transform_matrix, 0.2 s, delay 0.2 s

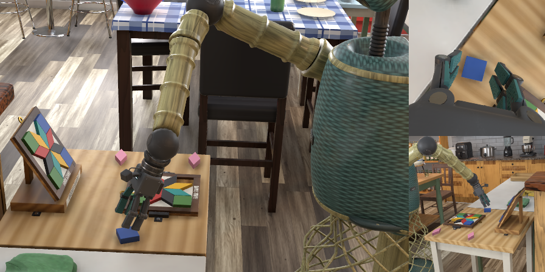R 711 247 68, 39 17 -90, 40 -92 0, 69. Camera 441 1729 1021, 4 -90 -42, -100 -6 3
matrix: 0.830 0.398 0.391 0.711 0.358 -0.917 0.173 0.247 0.427 -0.004 -0.904 0.068; gripper: 0.069

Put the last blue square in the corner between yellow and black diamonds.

matrix: 0.830 0.398 0.390 0.723 0.358 -0.918 0.173 0.252 0.427 -0.004 -0.904 0.040
